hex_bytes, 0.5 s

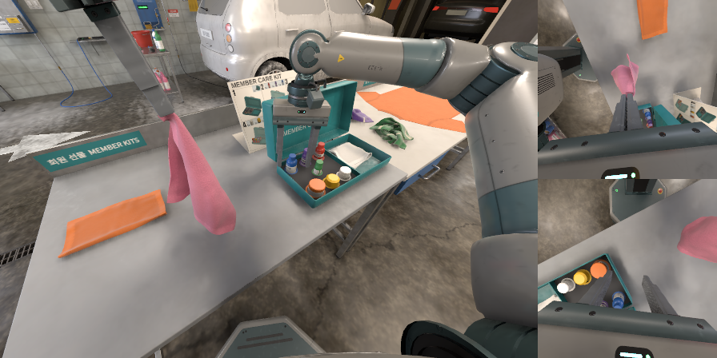R 72 330 402, -2 100 -9, -100 -2 3, 70. L -169 119 286, 15 98 8, -44 -1 90, 2. Base. Head -7 45. Camera 1350, 0 71 71, 100 0 0

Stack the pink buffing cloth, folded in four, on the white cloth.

8B68CF82D7C696F94B73686D7AB7F88B886BC60FA6800800800800800
